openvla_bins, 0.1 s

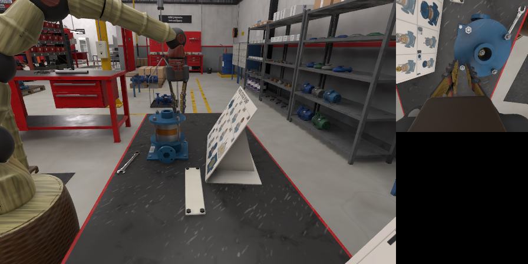R -85 -105 957, 1 93 36, -97 9 -23, 20. Camera 435, 1 -93 -36

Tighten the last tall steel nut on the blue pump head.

128 128 128 128 87 111 39
